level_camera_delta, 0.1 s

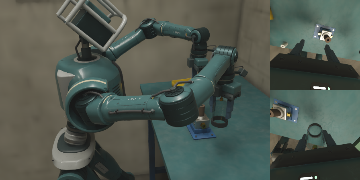R 282 469 804, 1 100 0, 61 0 -79, 55. L 255 461 1057, 0 100 0, 10 0 -99, 70. Base. Camera 670, -2 42 91, 100 5 0

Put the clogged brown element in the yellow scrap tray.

R504500468500507501490 L504531461499500500500 B500500500
